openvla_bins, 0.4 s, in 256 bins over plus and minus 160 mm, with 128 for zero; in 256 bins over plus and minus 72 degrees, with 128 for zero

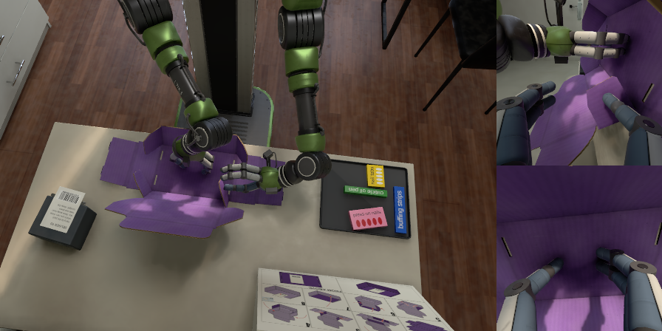R -163 2 1098, -3 39 92, 99 13 -3, 48, tips 0 -32 146, 12 33 147, -12 32 147. L -55 42 998, -100 4 1, 3 46 89, 70, tips 0 44 145, 12 -43 147, -12 -43 147. Base. Camera 1034, 2 -39 -92

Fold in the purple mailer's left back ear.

128 128 128 128 128 128 114 128 128 128 128 127 128 128 127 128 177 126 132 133 148 128 140 128 128 128 128 128 128 128 128 128 128 128 128
